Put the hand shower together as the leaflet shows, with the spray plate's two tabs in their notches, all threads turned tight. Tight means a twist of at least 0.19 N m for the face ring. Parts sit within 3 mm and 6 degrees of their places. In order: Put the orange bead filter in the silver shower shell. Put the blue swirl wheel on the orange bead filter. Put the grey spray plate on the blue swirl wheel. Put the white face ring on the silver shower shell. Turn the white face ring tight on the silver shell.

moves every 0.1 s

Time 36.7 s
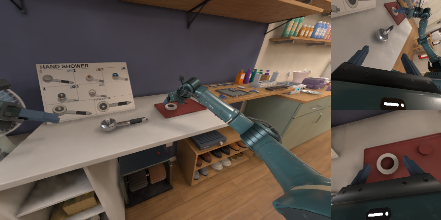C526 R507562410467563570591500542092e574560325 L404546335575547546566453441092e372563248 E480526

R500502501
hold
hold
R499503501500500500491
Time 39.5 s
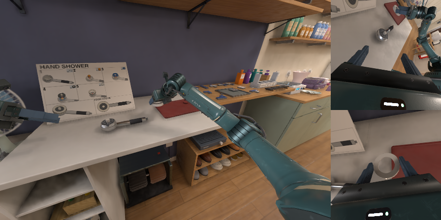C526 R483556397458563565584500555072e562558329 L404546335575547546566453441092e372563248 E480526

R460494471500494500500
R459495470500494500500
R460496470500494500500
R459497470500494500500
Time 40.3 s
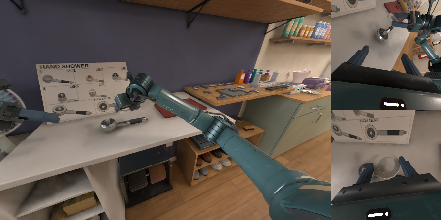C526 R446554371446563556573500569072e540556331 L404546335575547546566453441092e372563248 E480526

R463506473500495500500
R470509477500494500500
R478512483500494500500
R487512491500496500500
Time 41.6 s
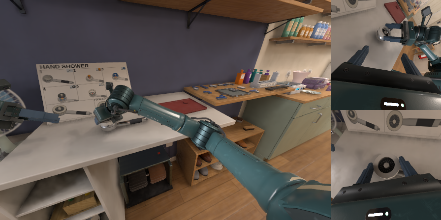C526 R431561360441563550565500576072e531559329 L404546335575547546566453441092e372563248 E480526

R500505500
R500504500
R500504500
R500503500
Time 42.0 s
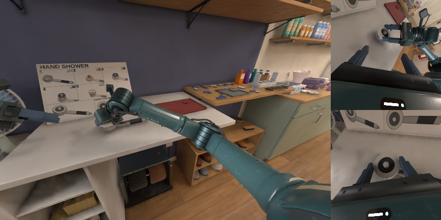C526 R431563360441563550565500576072e531560328 L404546335575547546566453441092e372563248 E480526

hold
hold
R500501500500500500510
R500501500500500500508
hold
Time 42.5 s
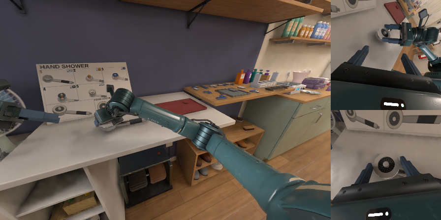C526 R431563360441563550565500576080e531561328 L404546335575547546566453441092e372563248 E480526

hold
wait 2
R500498500500499500500 L503498502498498500500
R501495500500498500500 L505496504495495500500
R503492501500496500500 L507496506491492501500
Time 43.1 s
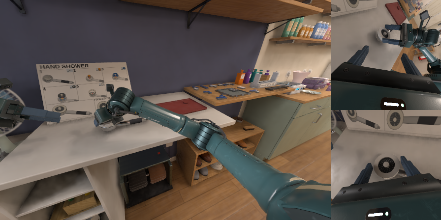C526 R431562360440563549564500577080e531560329 L405545336574549547568451445092e372562249 E480526

R504489501500494500500 L509497507488489502500
R506488502500492500500 L509497508487488502500
R508489503500491500500 L509498508487488501500
R510490505500490499500 L509499508487487501500
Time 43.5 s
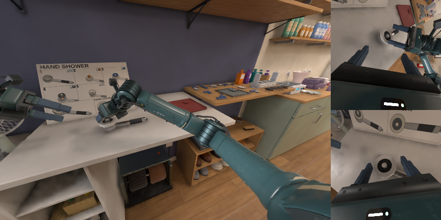C526 R434558361435563542554500584080e535558330 L409544339564560548576444468092e372557253 E480526

R511491505500490499473 L509500508487487501500
R512493504500490500500 L509499507487487501500
R513495504500490500500 L509499507488487501500
R514495505500490500500 L509500508488486502500
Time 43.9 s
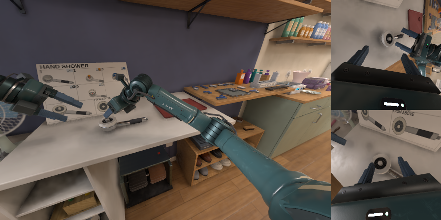C526 R439554363429563532541499591061e541557331 L413544343553570547581442495092e375551257 E480526

R514495505500490500500 L509500508488486502500
R513497505500490500500 L509499508488486501500
R513497505500490499500 L509500507489486501500
R513498505500490499500 L509501507489486502500
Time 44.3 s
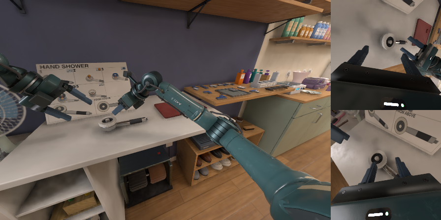C526 R445552365426564520526499597053e545557331 L417544346542580544580445523092e379545264 E480526

R514497505500490500500 L509501508488486502500
R515499506499490500500 L509500508489486502500
R514499505499490500500 L509501508490486502500
R514499505500490500500 L509501508489485502500
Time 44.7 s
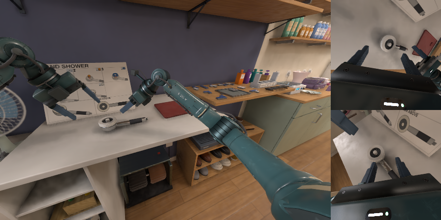C526 R451551367423564508510500599053e548557331 L421544350530588537574454549092e385539271 E480526

R514500505500490499500 L509502507489485502500
R514500505500490499500 L509502507490485503500
R513501505500490500500 L509502508490485503500
R514503505500490500500 L509503508490485503500
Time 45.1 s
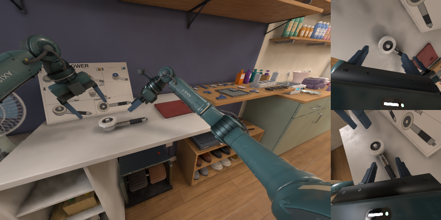C526 R457551369423564498497500600053e549556331 L425545353520594529563465569092e394533277 E480526

R514503505500490499500 L509504507490486503500
R513505504500490499500 L508505506491485503500e521485511
R511507503500490500500 L508506506491485503500e523485511
R508510503500490500500 L507506506491485503500
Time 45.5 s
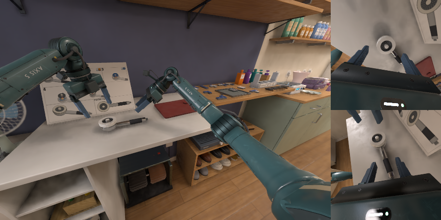C526 R464554371425564484479500598053e549555331 L429548356510598516544481588092e404527283 E480526

R505512502500490499500 L507508506491485504500
R501511500500492499500 L505510505491485504500
R499509499500494500500 L503510503492486504500
R498507499500495500500 L502509502494489503500
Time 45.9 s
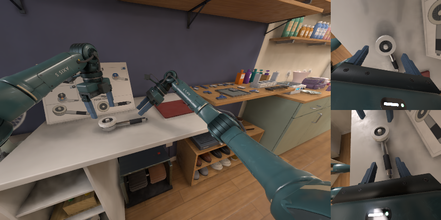C526 R465558371428564475467500594053e546554331 L431552358502600504523496597092e417524287 E480526

R499505500 L501507500496493502500
R499502500500499500500
hold
hold
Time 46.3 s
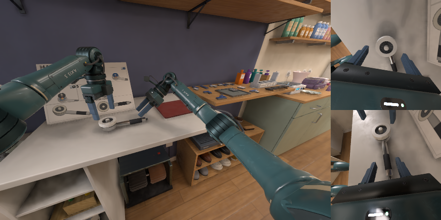C526 R464560371429564473464500593053e544554331 L432553358500600500516500599092e420524288 E480526

hold
R498503499500500500488 L500504501500500500491
R495507498 L500508501
R492513497 L501513501
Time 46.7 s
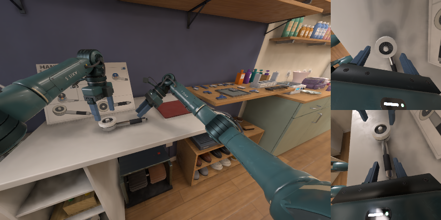C526 R463561371429564473464500593040e544555331 L432555358500600500517500599083e419526289 E480526

R490516496 L501517501
R490518496500499500500 L500518501
R492516497 L500516500
R495512498 L500511500
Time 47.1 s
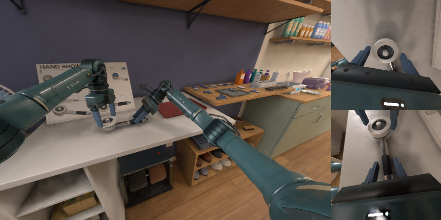C526 R459569369429564472463500593041e543559330 L432563359500600500517500599083e416530289 E480526

R497507499 L500507500
R498503500
hold
hold
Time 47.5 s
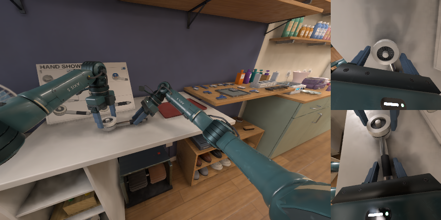C526 R458570369429564472463500593041e542560330 L432564359500600500516500599083e416531289 E480526

R500500500500500500474 L500500500500500500483
hold
hold
hold
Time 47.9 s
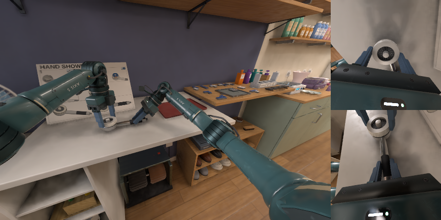C526 R458570369429564472463500593023e542560330 L432564359500600500516500599071e416531289 E480526

hold
L500500500500500500494
hold
R500500500500500500490
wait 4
L500500500500521500500
L500500500500543500500
L501500500500550500500
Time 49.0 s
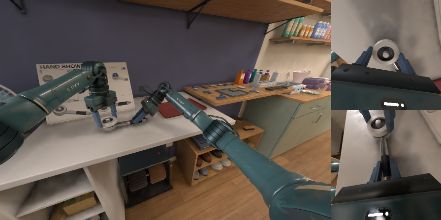C526 R458570369429564472463500593022e542560330 L432564359500600500546500589071e415531288 E480526

L501500500499550500500
L501500500499550499500
L500500500499550500500
L500500500500550500500
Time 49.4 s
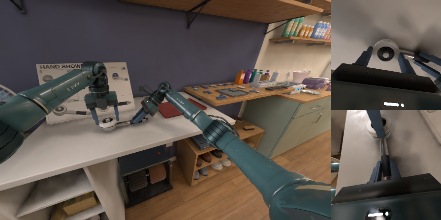C526 R458570369429564472463500593022e542560330 L432564359500600500595500532071e416531288 E480526

L500500500500550500500
L500500500499550500500
L501500500499550500500
L501500500500550499500
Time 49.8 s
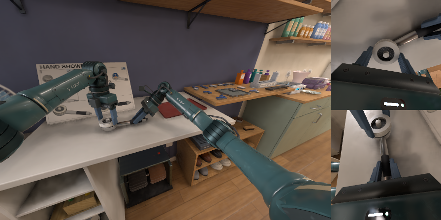C526 R458570369429564472463500593022e542560330 L432564359499600500590500457071e416530288 E480526

L501500500500551499500
L500500500499551499500
L500500500499549500500
L500500499499550500500
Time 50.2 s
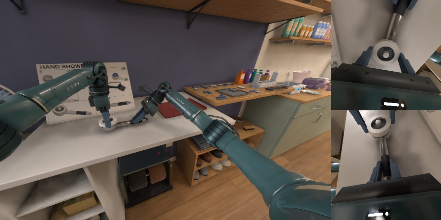C526 R458570369429564472463500593022e542560330 L432564359500600500535500406071e415530288 E480526

L501500499499550499500
L500500499499551499500
L500500500499551500500
L500500500499550500500
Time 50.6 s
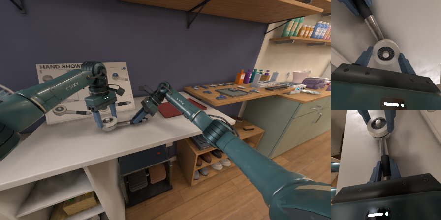C526 R458570369429564472463500593022e542560330 L432565359500600501460501408071e415530288 E480526

L500500499499550500500
L500500499499551500500
L500500499499550500500
L500500500499550501500
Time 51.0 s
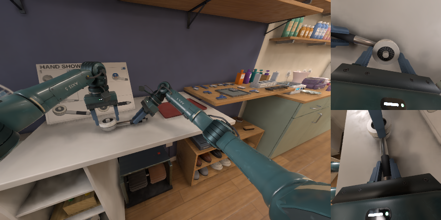C526 R458570369429564472463500593022e542560330 L432565359501600500412501453071e414529288 E480526

L500500500500546501500
L500500500500528501500
L500500500500510501500
hold
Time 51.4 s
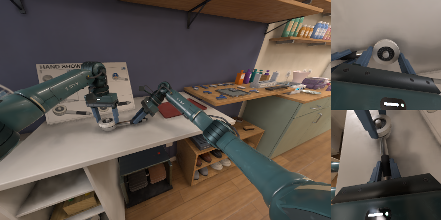C526 R458570369429564472463499593022e542560330 L432565359501600500400501505071e415529288 E480526

hold
L500500500500500501510
hold
hold
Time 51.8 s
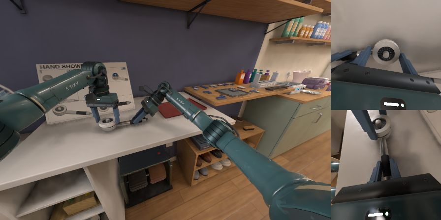C526 R458570369429564472463500593022e542560330 L432565359500600500400500506081e415529288 E480526

hold
L500500500500496500500
L500500500500477500500
L500500500500458500500
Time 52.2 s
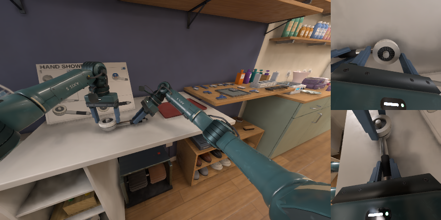C526 R458570369429564472463500593022e542560330 L432565359500600500400500490081e415529288 E480526

L500500500500450500500
L500500500501447500500
L500500500501447500500
L500500500500448500500e501504501
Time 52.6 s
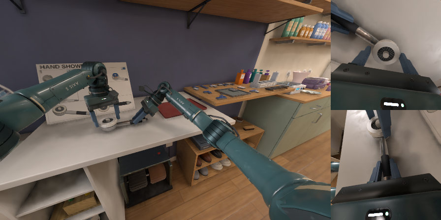C526 R458570369429564472463500593022e542560330 L432565359500600500437500423081e415529288 E480526

L500500500500447500500
L500501500500447500500
L500500500500448500500
L501500500500448501500
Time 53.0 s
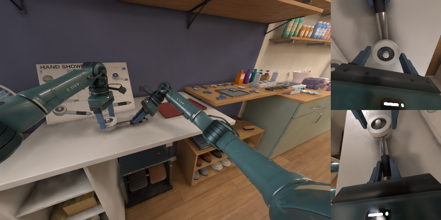C527 R462573367429564472463500593022e546562328 L436567356500600500502500400081e419533286 E480526

L500500500500447501500
L500500500501447500500
L500500500501447500500
L500500500500447500500
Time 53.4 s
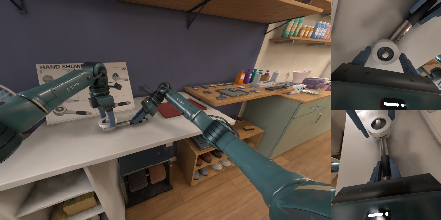C527 R462573367429564472463500593022e546562328 L436567356500600500581500441081e419533286 E480526

L500500500500447500500
L500500500500447501500
L500500500500447501500
L500500500501447501500
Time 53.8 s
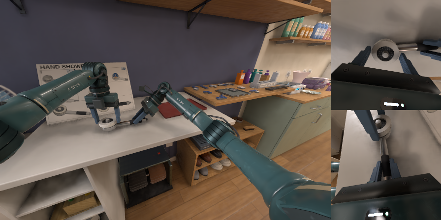C527 R462573367429564472463500593022e546562328 L436567356500600500598500517081e419533286 E480526

L500500500501447500500
L499500500500448500500
L499500500500447500500
L500500500500448500500
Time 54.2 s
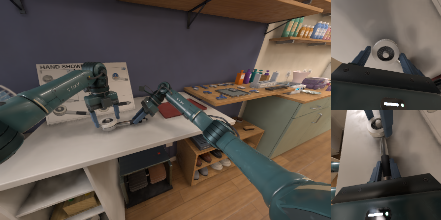C527 R462573367429564472463500593022e546562328 L436567356500600500555500583081e419533286 E480526

L500500500500448500500
L500500500500447501500
L500500500500448501500
L500500500501447500500e499504501
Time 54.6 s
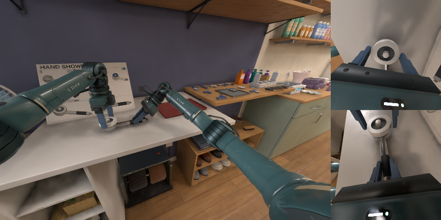C527 R462573367429564472463500593022e546562328 L436567357500600500478500598081e419533286 E480526

L500500500501447500500
L500500500500451500500
L500500500500470500500
L500500500500490500500
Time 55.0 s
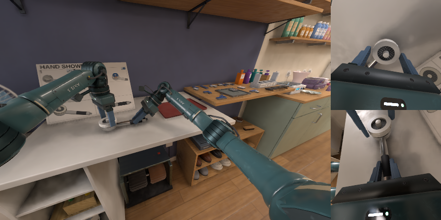C526 R458570369429564472463500593022e542560330 L432565359500600500425500566081e415532289 E480526

hold
L500500500500500500485
hold
hold
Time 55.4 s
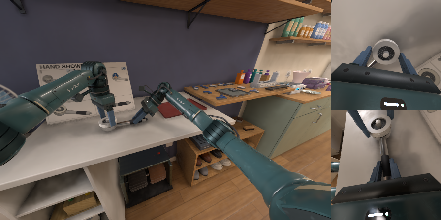C526 R458570369429564472463500593022e542560330 L432565359500600500422500562072e415532289 E480526

hold
L500500500500504500500
L500500500500523500494
L500500500500543500500
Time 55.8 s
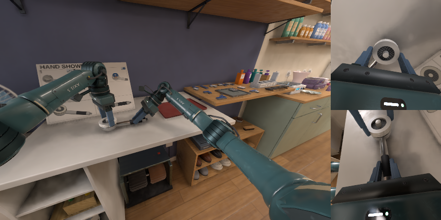C526 R458570369429564472463500593022e542560330 L432565359500600500432500573071e415532289 E480526

L500500500499551500500
L500500500499552500500
L500500500500553500500
L500500500500553500500
